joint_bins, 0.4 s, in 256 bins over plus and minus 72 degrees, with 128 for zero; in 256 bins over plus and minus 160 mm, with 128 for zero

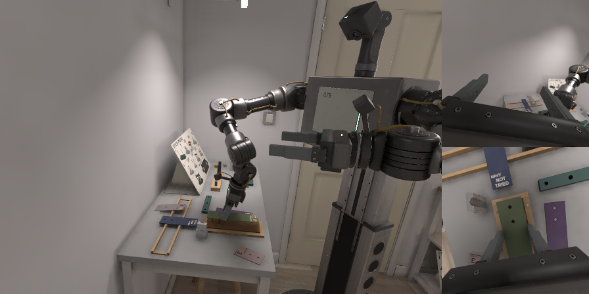R joints 79 14 -118 105 -72 -33 31, 465 -162 65, 26 -14 -95, -46 -89 0, 51. L joints 29 42 3 135 -59 -13 -93, 519 207 471, 68 -73 -7, -73 -68 1, 110. Torso joints 895. Base. Camera 813 582 593, -37 -88 -29, -93 37 5

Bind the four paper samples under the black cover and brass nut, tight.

126 128 128 126 129 127 127 92 128 128 128 128 128 128 128 255 128 128 128 128
